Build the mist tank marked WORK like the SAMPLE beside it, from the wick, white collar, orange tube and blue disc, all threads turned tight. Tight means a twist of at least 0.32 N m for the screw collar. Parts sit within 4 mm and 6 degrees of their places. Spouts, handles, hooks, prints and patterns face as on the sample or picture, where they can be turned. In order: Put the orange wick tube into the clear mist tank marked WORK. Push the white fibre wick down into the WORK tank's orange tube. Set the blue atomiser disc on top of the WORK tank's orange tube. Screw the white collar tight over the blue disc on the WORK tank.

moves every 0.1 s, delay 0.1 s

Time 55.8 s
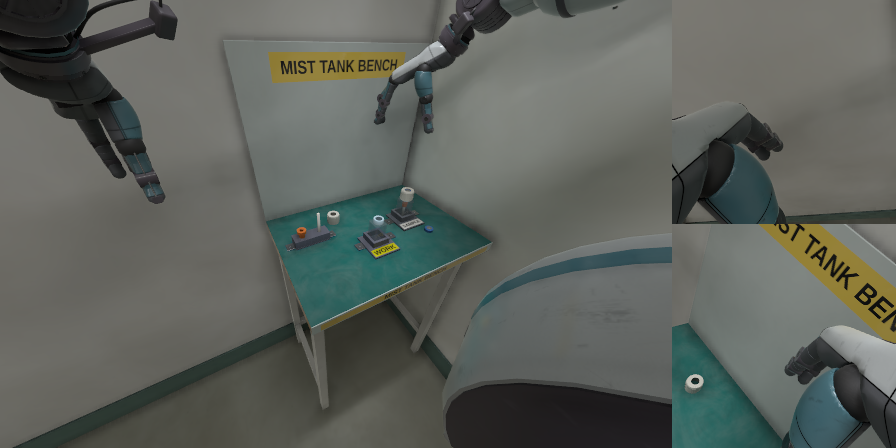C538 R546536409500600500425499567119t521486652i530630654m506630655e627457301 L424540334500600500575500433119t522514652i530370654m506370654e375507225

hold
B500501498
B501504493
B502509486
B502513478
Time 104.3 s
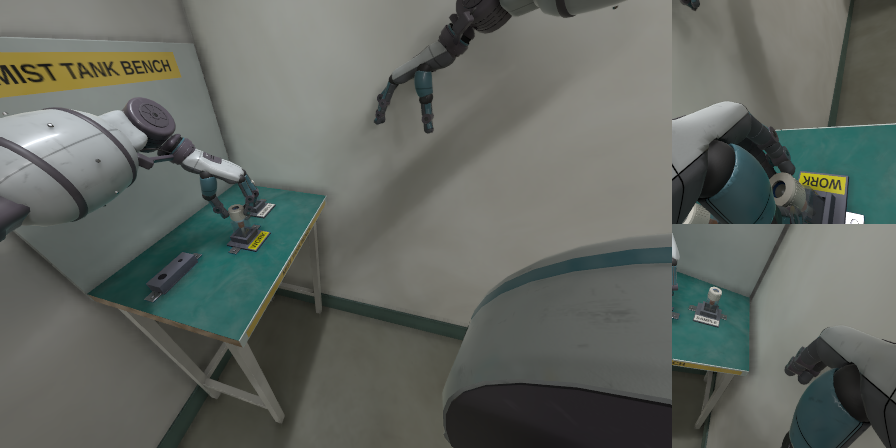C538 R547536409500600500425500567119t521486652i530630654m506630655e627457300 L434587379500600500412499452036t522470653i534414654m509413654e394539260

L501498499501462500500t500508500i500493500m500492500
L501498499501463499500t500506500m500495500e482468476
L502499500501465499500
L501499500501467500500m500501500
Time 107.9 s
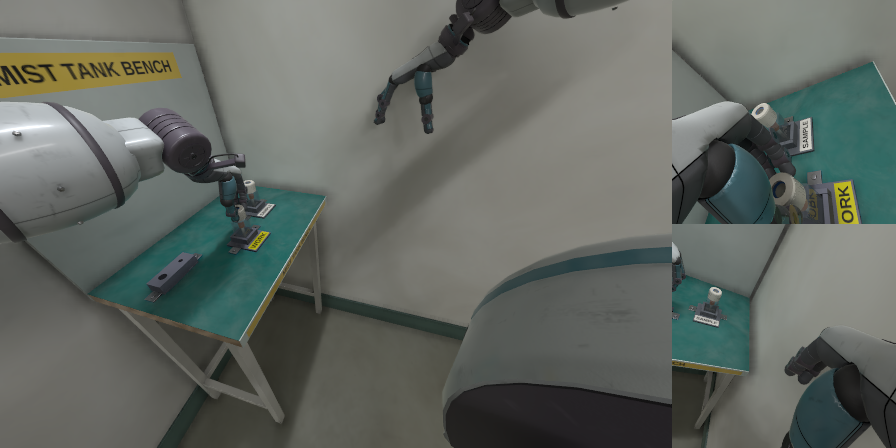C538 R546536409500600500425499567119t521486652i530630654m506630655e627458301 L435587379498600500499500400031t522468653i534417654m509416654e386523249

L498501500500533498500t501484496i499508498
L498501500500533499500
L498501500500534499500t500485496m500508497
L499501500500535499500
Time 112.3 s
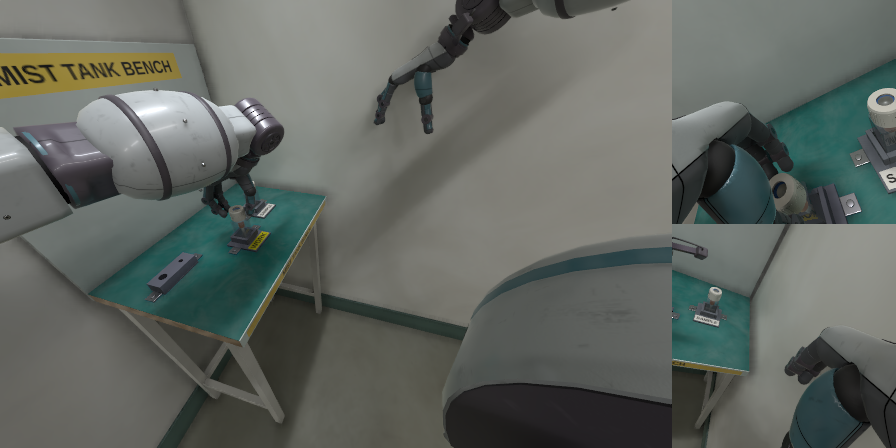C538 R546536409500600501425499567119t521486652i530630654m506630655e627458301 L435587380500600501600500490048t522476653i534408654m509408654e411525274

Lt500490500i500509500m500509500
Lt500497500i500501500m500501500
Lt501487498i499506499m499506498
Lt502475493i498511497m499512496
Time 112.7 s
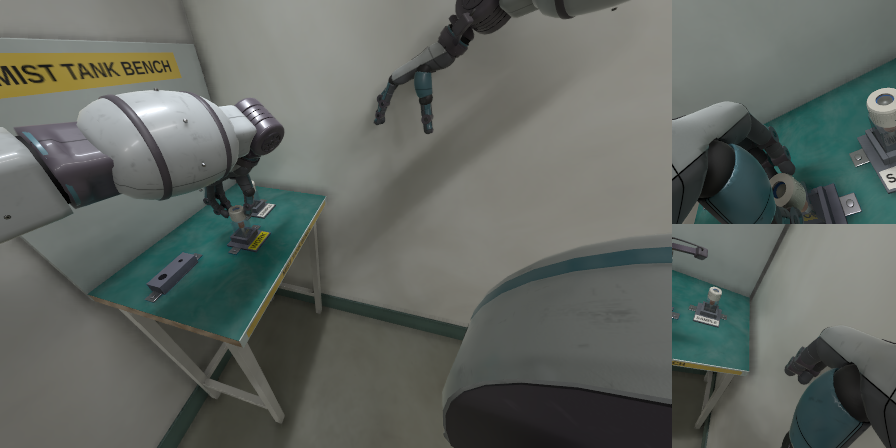C538 R546536409500600500425499567119t521486652i530630654m506630655e627458301 L435587380500600500600500490035t522469653i534414654m509413654e411525274

Lt503465488i498517496m499517494
Li498516496m499517494
L500500500500508500500i498517496m499518494
L500501500500523500500t502471490i498516496e481495485
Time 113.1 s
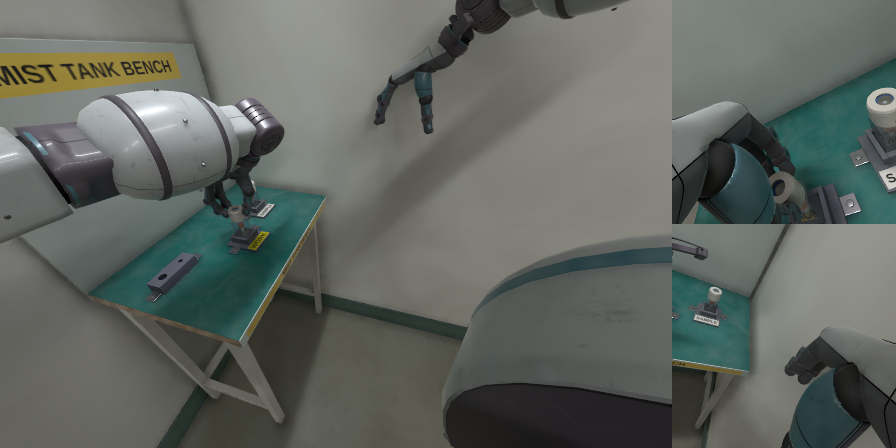C538 R546536409500600500425499567119t521486652i530630654m506630655e627458301 L435587380500600500599500486029t522465652i534416654m508414654e410525273

L500502499500538500500t502473491i498514496m500516495e466507473
L500502498500549500500t501477493i499512497m500513496
L498502498500554499500t501480494i499510497m501511496
L498502498500553499500t500483495i499508498m501510497e462513461
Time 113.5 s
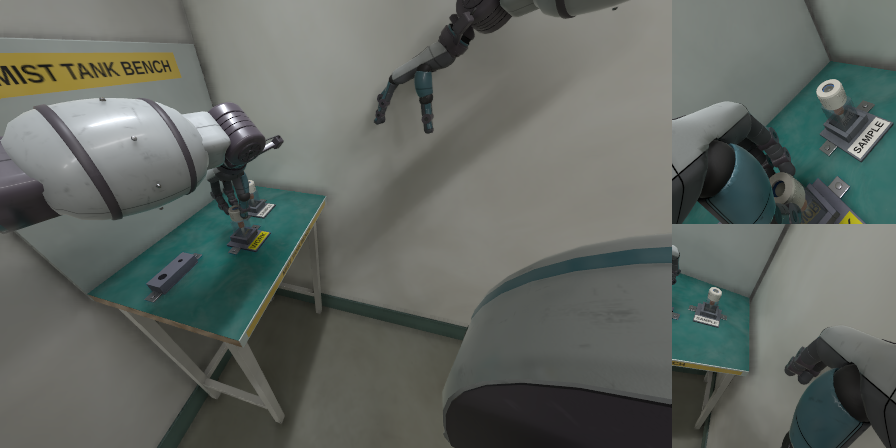C538 R546536409500600501425499567119t521486652i530630654m506630655e627458301 L435587380499600499569500427030t522466652i534417654m508415654e395528260

L499502498501549499500t500485496i499507498m500509497
L499502499501544499500t500485497i499506499e478515475
L499502500500540498500
L498501500500538498500t500483495i499507498
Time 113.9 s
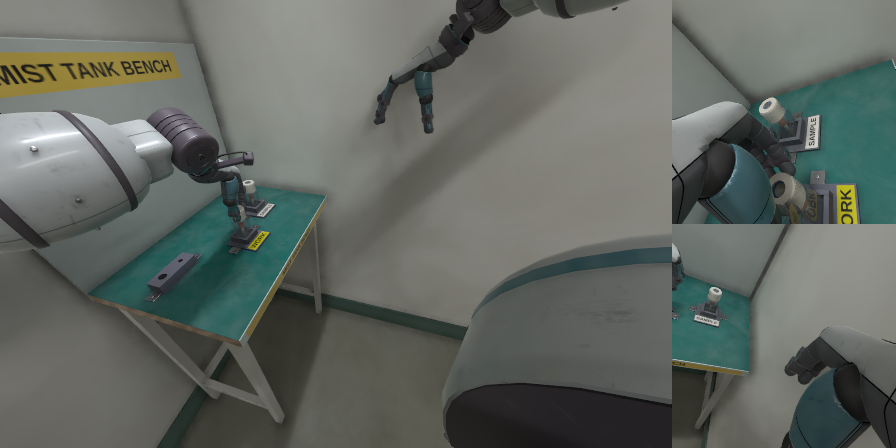C538 R547536409500600501425499567119t521486652i530630654m506630655e627458301 L435587379499600499508500400031t522467653i534417654m508415654e385533250

L498502500500537499500t500483495e495519494
L498502500500536499500
L499502500500536499500t500482495i498508498m500510497e504516505
L499502500500537499500t500481495
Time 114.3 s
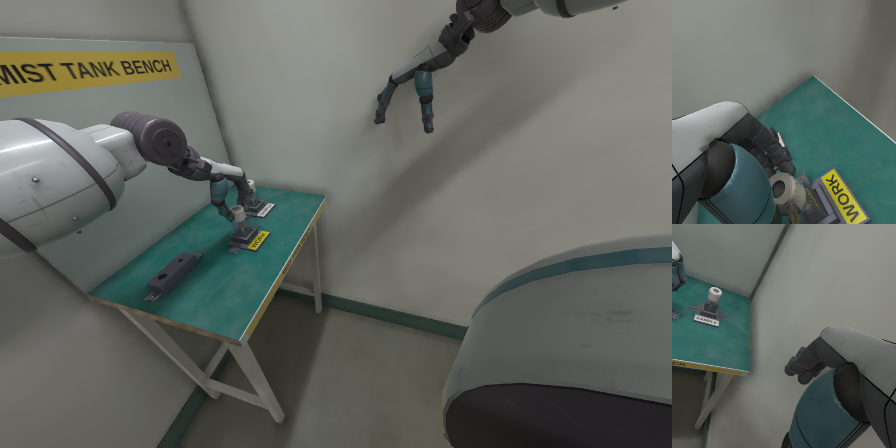C538 R547536409500600501425499567119t521486652i530630654m506630655e627458301 L435587379499600500455500411030t522466653i534417654m508415654e385540250

L499502500500537499500t500480495i498509498m500511497e515516519
L499502501499538499500i499509498
L499502501499539500500t500480494
L499502501499538500500t500484496i499508498m500509497
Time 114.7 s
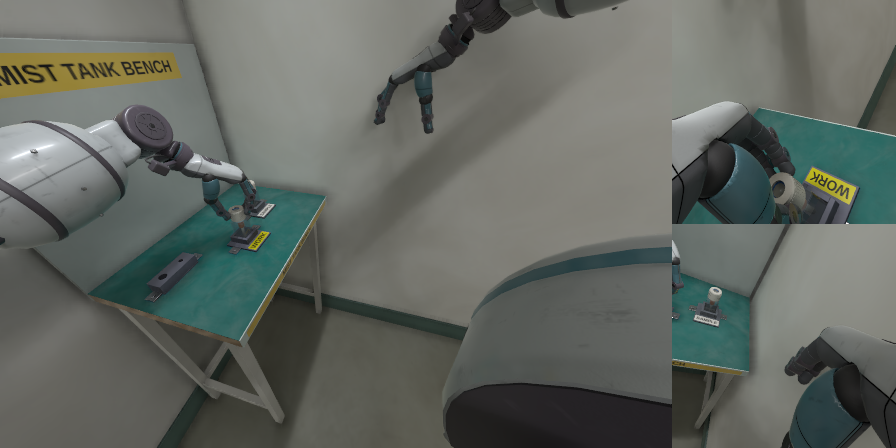C538 R546536409500600501425500567119t521486652i530630654m506630655e627458301 L434587379500600501414500448030t522466653i534416654m509415654e394547259

L500502501499524500500t500494499i499503500m500503499
L500501500499507500500t500501500i499500500m500499500
L499501499499498500500i500499500
L499501499499495500500i500499500m500499500e495497495
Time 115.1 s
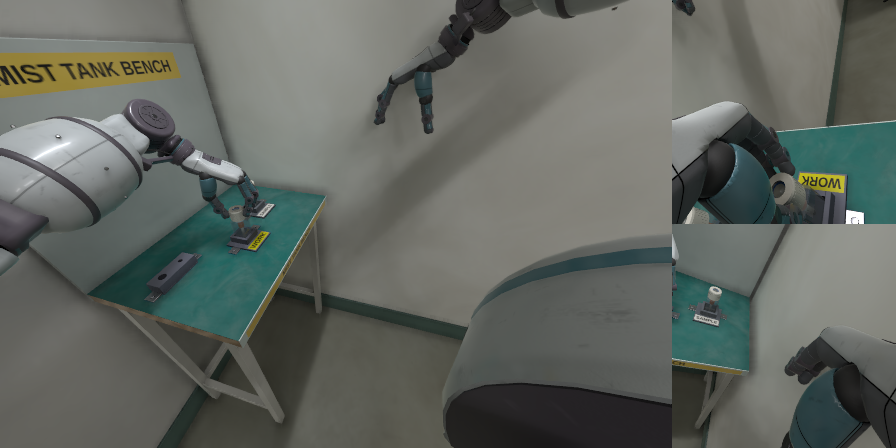C538 R546536409500600500425499567119t521486652i530630654m506630655e627458301 L434587379501600501406501466034t522468653i533415654m509413655e399547264

L500501500499483501500t500500499i500499500m500499500
L500501501499469501500t500502500i500497500m500498500e475494474
L501500500500464500500t500508500i500493500m500494500e473487470
L501498499501464499500t500509501i500491500e476479472
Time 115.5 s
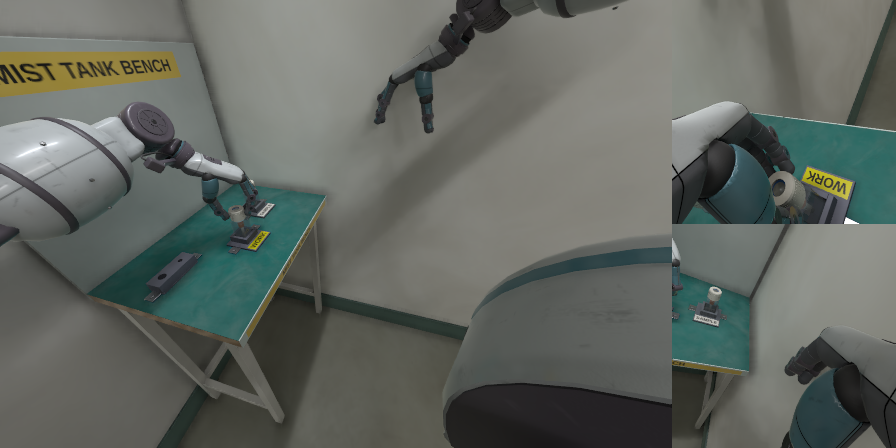C538 R547536409500600500425499567119t521486652i530630654m506630655e627458301 L434587379499600499425499434039t522470653i534412654m509411655e390543256

L502499499502464499500t500507500i500494500m500497500
L502500500501464499500t500503500i500499500
L502500500501465499500e493472490
L501499500501466500500e497481495
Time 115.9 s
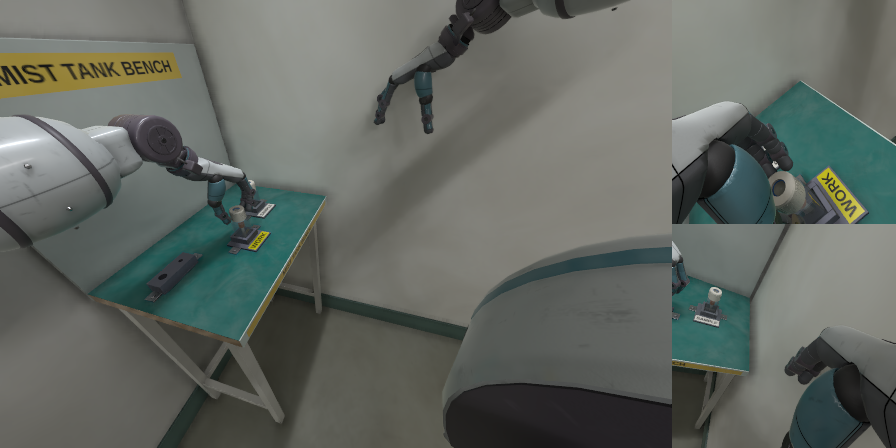C538 R546536409500600500425500567119t521486652i530630654m506630655e627458301 L434588379500600499470499405050t522477653i534407654m509407655e385533249

L501499500501466500500e500503501
L501500501501463500500e504522507
L501500502500461501500e510532514
L501500502500457501500e517522522
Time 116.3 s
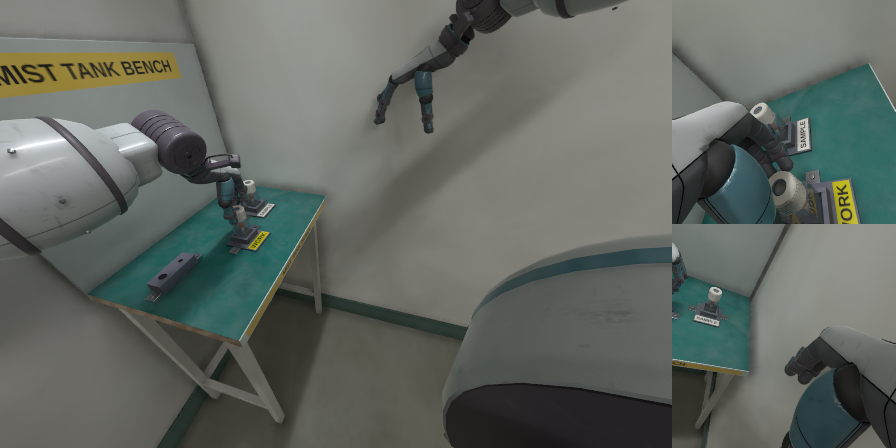C538 R546536409500600501425499567119t521486652i530630654m506630655e627458301 L435587380501600500523500403049t522477653i534407654m509407655e386539251

L502501501500452501500
L502499501500448501500
L502499502499446501500e539485540
L501500502498449501500e541477538
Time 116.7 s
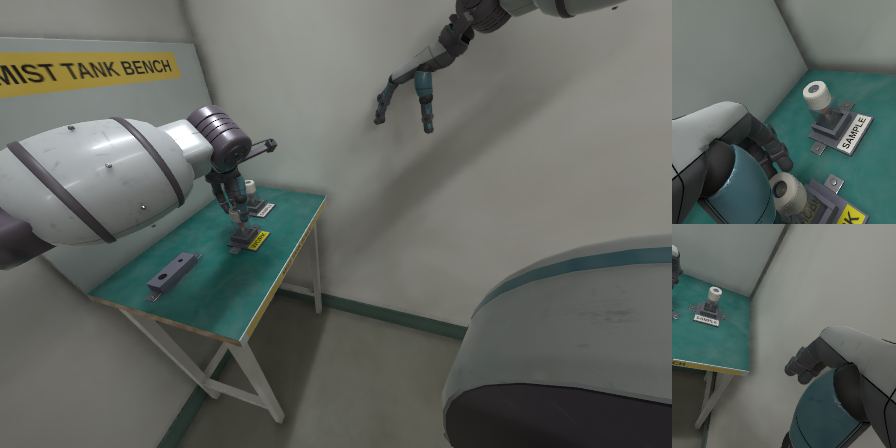C538 R546536409500600501425500567119t521486652i530630654m506630655e627458301 L435587380502600501584499445049t522477653i534407654m509407655e398539264

L501499501498454502500e542472535
L500500500499467502500t500497500i500503500m500504500e532479525
L500498500499485502500t500493500i500506500m500507500
Lt500490500i500509500m501505500
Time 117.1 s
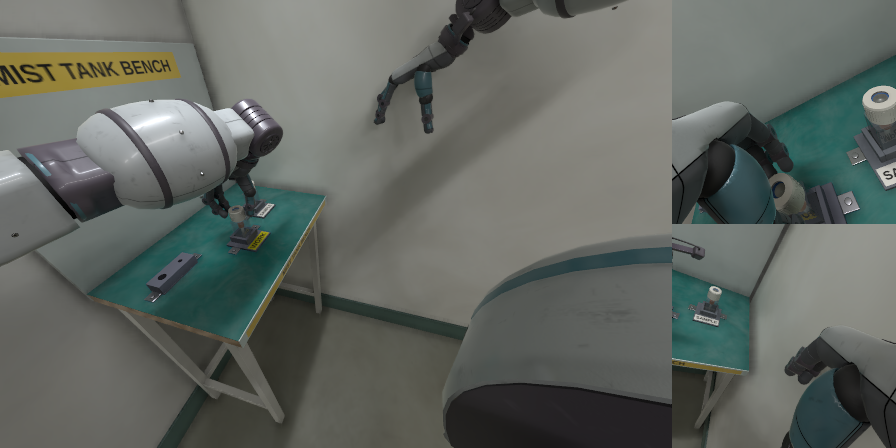C538 R546536409500600500425500567119t521486652i530630654m506630655e626458301 L435587380500600501599500490044t522475653i534410654m509411655e410531274

Lt499496500i500504500m501505500
L500500500500500500500t499497500i500504500m500505500
Lt500496499m500503499
Lt502481496i499509498m499508497
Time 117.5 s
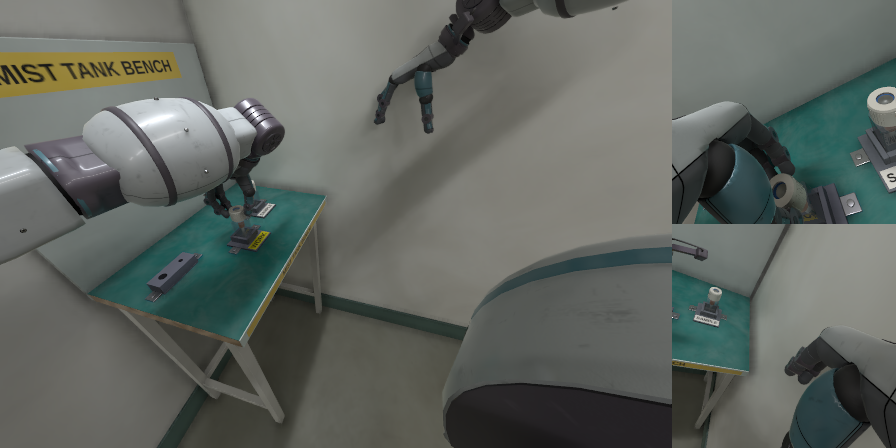C538 R546536409500600500425500567119t521486652i530630654m506630655e627458301 L435587380500600500600500490034t521470653i534416654m509415655e411531274

Lt503468490i498515496m499514494
L500500500500509500500t503469490m499515494
L500501500500525500500t502474492m500514495
L499501499500540500500t501481495i499511497m500511496e465497470
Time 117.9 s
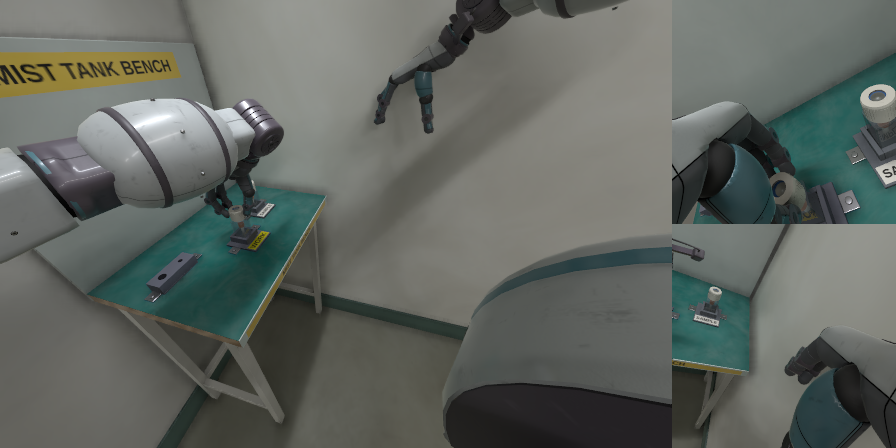C538 R546536409500600500425499567119t521486652i530630654m506630655e627458301 L435587380500600500596500473030t522467652i533417654m509415654e406531271

L499501498500550499500t501480495
L499502498500554499500e459504460
L499502498501554499500
L499501499501550499500t501482495i499509498m500510497e471505467
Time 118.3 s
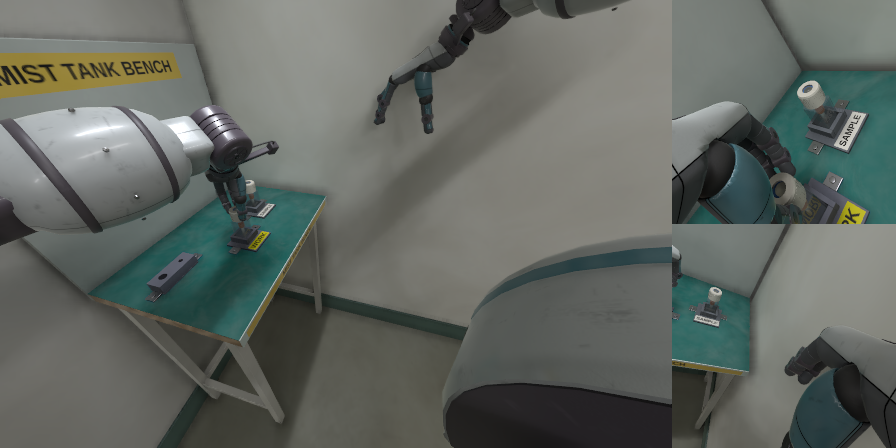C538 R546536409500600501425499567119t521486652i530630654m506630655e627458301 L435587380499600499559500419031t522467653i534417654m509416654e394531260

L499501499501544499500t500483495m500509497e480504476
L499501499501540499500t500483496i499508498
L499501500500538498500t500484496
L498501500500537498500e496519495
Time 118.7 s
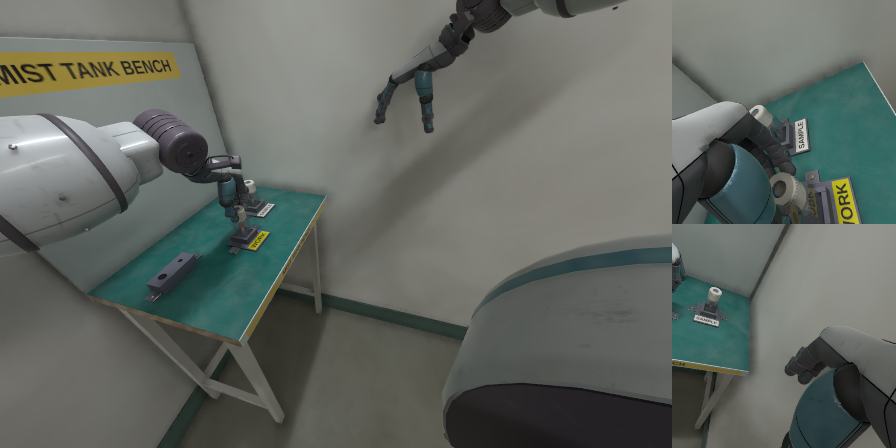C538 R547536409500600501425499567119t521486652i530630654m506630655e627458301 L435587379499600500498500400031t523467653i534417654m509415654e385534250

L499502500500536499500
L499502500500536499500e505515506
L499501500500537499500
L499502500500537499500t500482495i498509498
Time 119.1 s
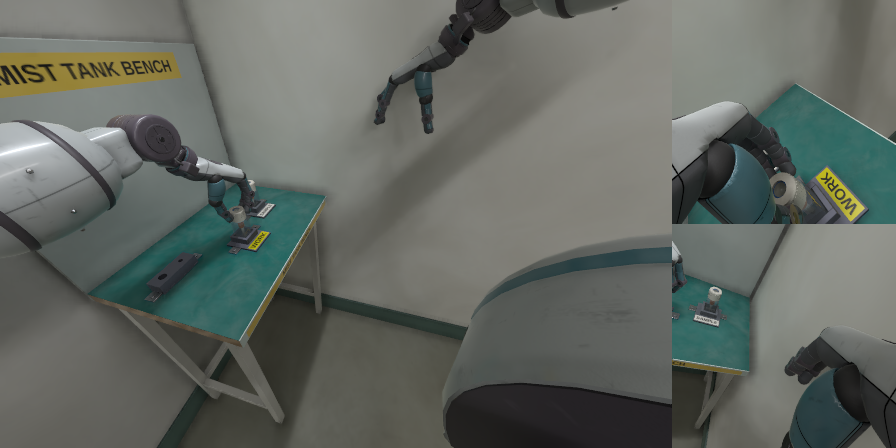C538 R546536409500600501425499567119t521486652i530630654m506630655e627458301 L434587379499600501441500419031t523468653i534417654m509416654e386543252

L499502500499538499500e522513525
L499502501499539500500
L499502501499536500500t500488497i499506498m500507498
L500501501499521500500t500497500i500502500m500502500
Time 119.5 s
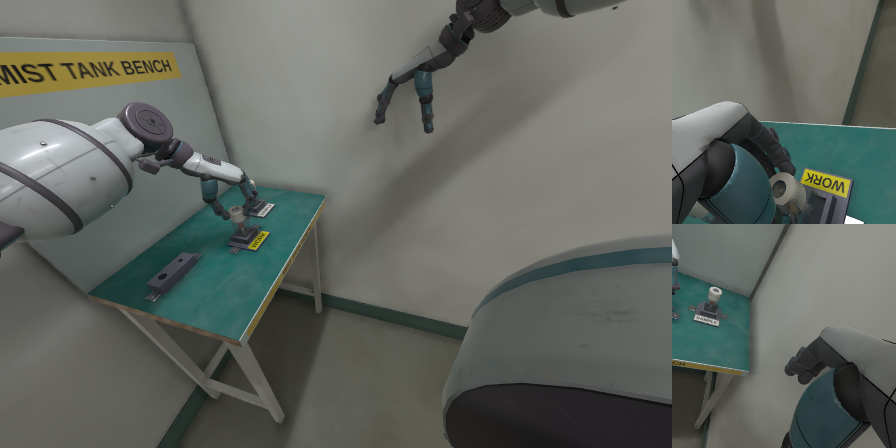C538 R546536409500600501425500567119t521486652i530630654m506630655e627458301 L434587379501600501407501462031t523467653i534417654m509415654e397547263

L500501500499505501500t500501500i501500500m500499500
L499501499499498501500i500499500
L499501499499497500500m500499500
L500500500500496500500t500501500i500499500m500499500
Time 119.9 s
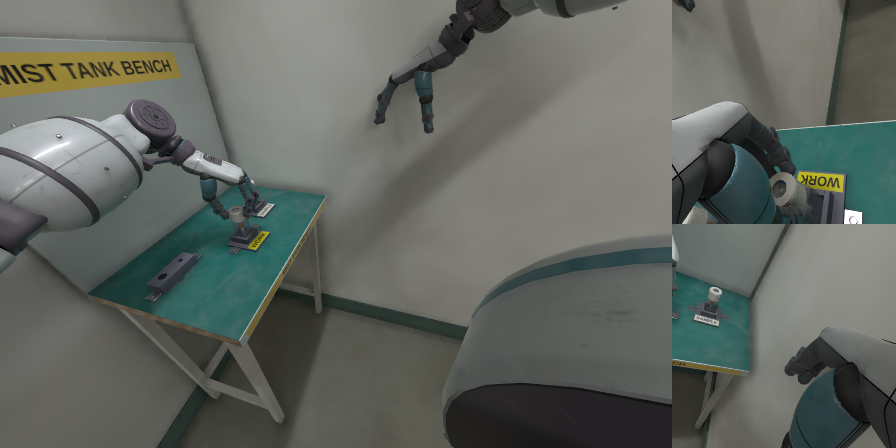C538 R547536409500600501425499567119t521486652i530630654m506630655e627458301 L434587379500600500406500465034t523469653i534415654m509414654e399547264

L500500501500496500500t500503500i500497500m500497500
Lt499508500i500492500m500493500
Lt499507500i499492500m500493500
Li500495500m500496500
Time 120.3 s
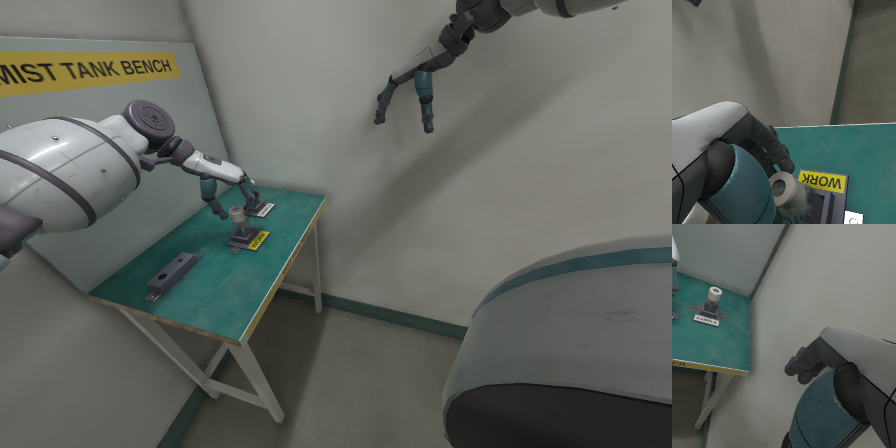C538 R547536409500600500425499567119t521486652i530630654m506630655e627458301 L434587379500600500408500462047t522475653i534408654m509408654e398547263

Li500499500
L501500500500497500500m500501500
L501500499500484500500e485497485
L500500499500471500500e475491474
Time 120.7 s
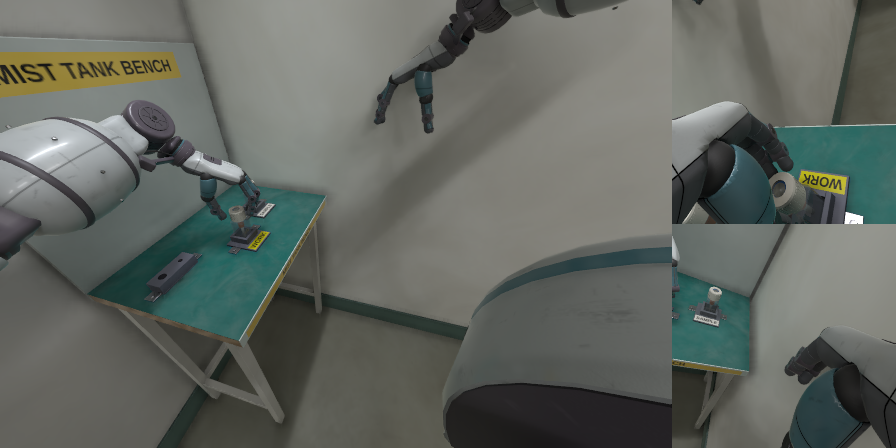C538 R546536409500600500425500567119t521486652i530630654m506630655e627458300 L434588379500600500412500452049t522477653i534407654m509407654e395546261

L500499499501465500500e473483471
L501499499501464499500
L501500499501464499500e482476477
L501500500501465500500
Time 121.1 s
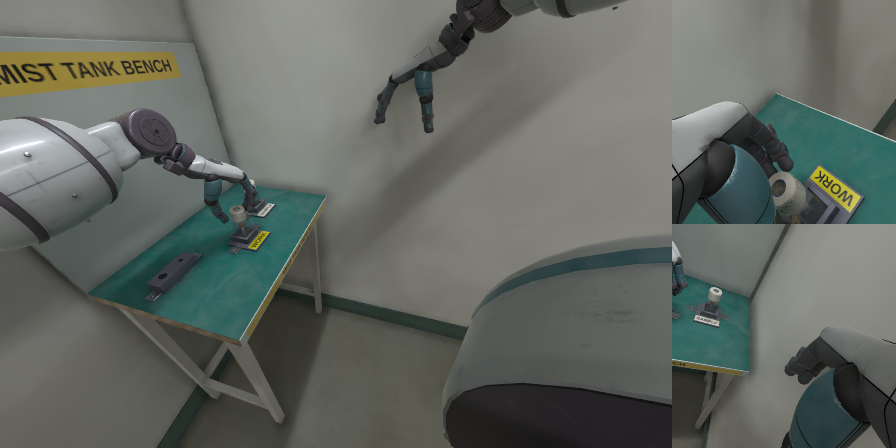C538 R547536409500600500425499567119t521486652i530630654m506630655e627458301 L434588379500600499448500414049t522477653i534407654m509407654e386538251

L501499500501466500500
L501500500500466500500e498484495
L501500500500465500500e501506502
L501501501501462500500e505526509
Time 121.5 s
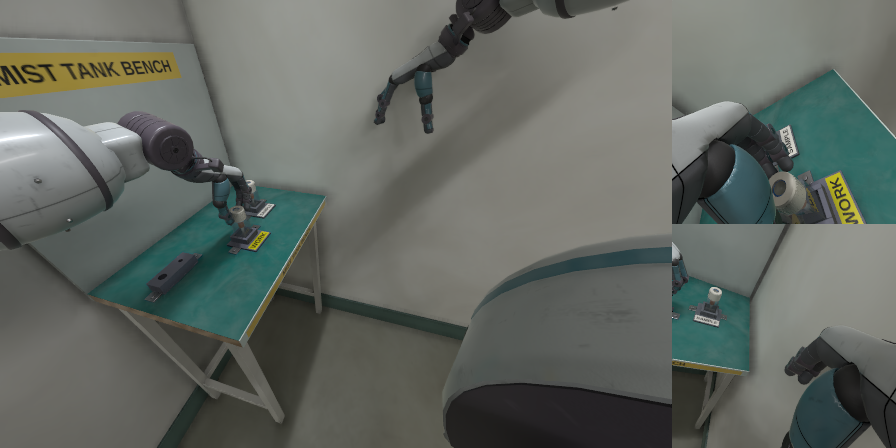C538 R546536409500600500425499567119t521486652i530630654m506630655e627458301 L435587379500600499497499400049t522477653i534407654m509407654e385532249

L501501502501460501500e511533516
L501499502500456501500
L501500501499452501500
L501499501499448501500
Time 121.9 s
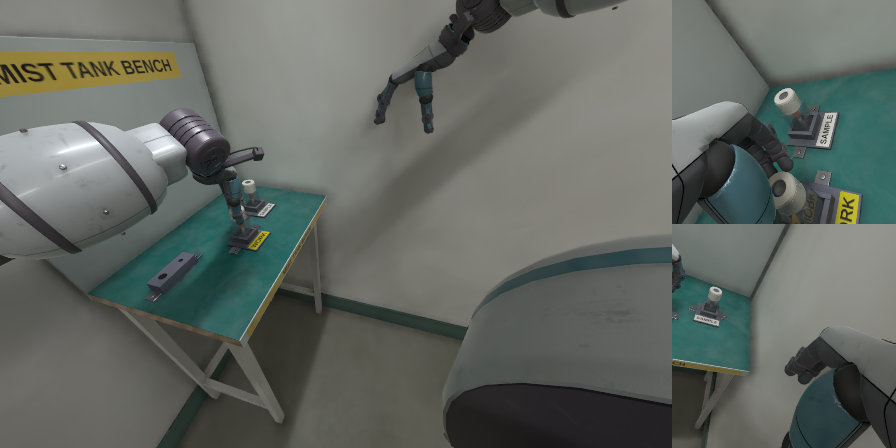C538 R547536409500600500425500567119t521486652i530630654m506630655e627458301 L435587380502600500551499414049t522477653i534407654m509407654e389540254

L501500501499446501500e540486541
L501500502499449502500e542478538
L500499502499456502500e541474534
L500499500499471502500
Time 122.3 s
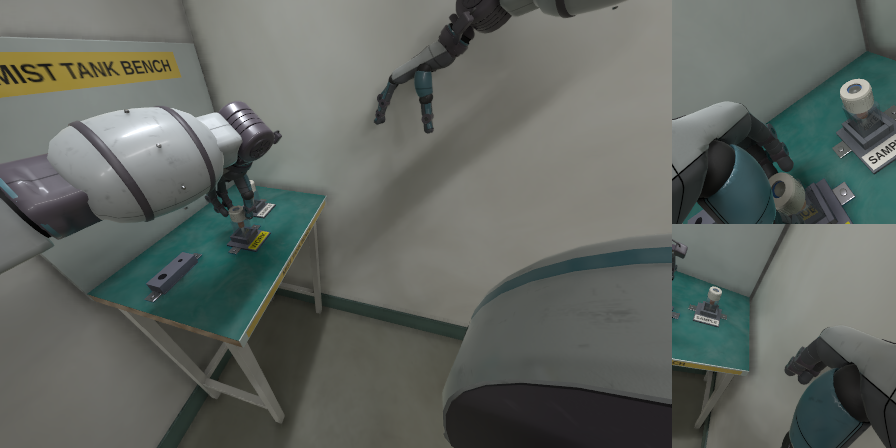C538 R546536409500600500425500567119t521486652i530630654m506630655e627458301 L435588380502600501598499480049t522477653i534407654m509407654e407533272

L500498499499488502500
Le504495502
hold
hold
